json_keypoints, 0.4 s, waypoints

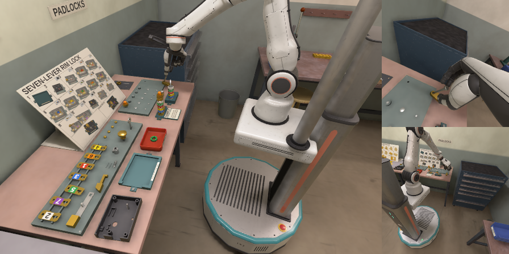R 658 -138 926, 26 2 -97, 19 -98 4, 34, tips 21 39 177, 34 94 178, 9 94 178, -14 57 94, -30 56 85. Base. Camera 148 850 1443, 26 -72 -65, -93 -36 3
{"arm": {"points": [627.2, -140.0, 1041.6, 653.2, -111.5, 924.8, 663.7, -164.6, 926.7], "thumb": [21.4, 38.8, 176.7], "index": [33.5, 94.1, 177.7], "middle": [8.8, 94.4, 177.6], "ring": [-14.2, 57.2, 93.5], "little": [-30.4, 55.7, 84.6]}, "base": [0.0, 0.0, 0.000]}

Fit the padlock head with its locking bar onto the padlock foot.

{"arm": {"points": [628.5, -140.0, 961.9, 656.0, -112.4, 845.2, 664.5, -165.8, 847.1], "thumb": [21.5, 38.1, 176.3], "index": [33.5, 94.5, 177.9], "middle": [8.7, 94.4, 177.5], "ring": [-14.3, 57.3, 93.5], "little": [-29.9, 55.4, 85.5]}}
